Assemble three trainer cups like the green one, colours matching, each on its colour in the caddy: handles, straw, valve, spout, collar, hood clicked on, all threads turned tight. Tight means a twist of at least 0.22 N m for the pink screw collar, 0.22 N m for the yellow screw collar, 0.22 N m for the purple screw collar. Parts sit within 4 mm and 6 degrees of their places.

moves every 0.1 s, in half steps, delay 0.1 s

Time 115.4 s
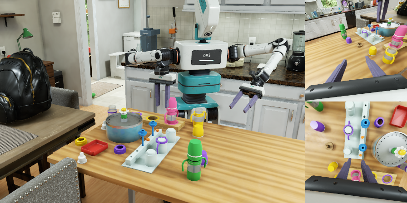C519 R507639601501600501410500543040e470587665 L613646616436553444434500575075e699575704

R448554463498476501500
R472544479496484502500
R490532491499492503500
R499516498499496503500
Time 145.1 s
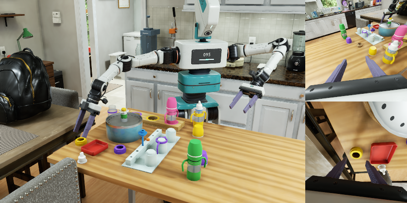C519 R404671589464587466567499426076e457597680 L613646616436553444434500575075e699574704

hold
hold
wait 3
R499514503501500502500
R499528507
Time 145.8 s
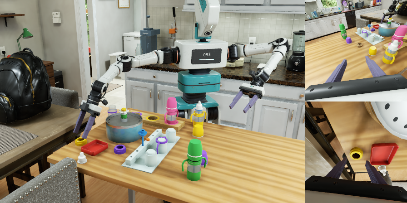C519 R404672589463586466568499426076e456597681 L613646616436553444434500575075e699574704

R500538504
R499542503
R502532499
R500520500
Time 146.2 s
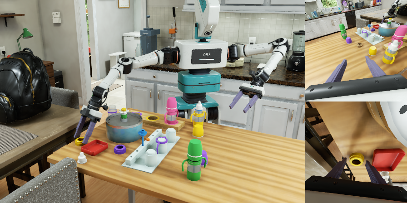C519 R404681590463586466568500426076e458600679 L613646616436553444434500575075e699574704

hold
R500502500
R500500500502500499475
hold
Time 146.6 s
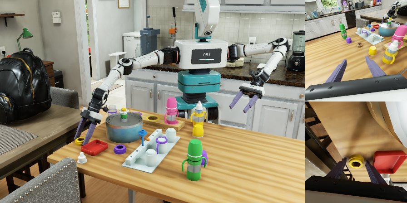C519 R404682590463586466568500426076e458601679 L613646616436553444434500575075e699574704

hold
hold
hold
hold
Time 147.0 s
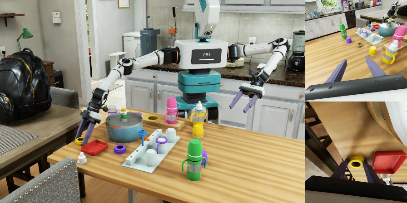C519 R404682590463587467568500426059e458601678 L613646616436553444434500575075e699574704

hold
R500500500500500500490
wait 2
R500482500 L490488508497502503500
R502460499498496501500e486476512 L478480520494506507500
R512430502498488501500 L453484545492510507500
R526406507499482498500 L431494565489512511500
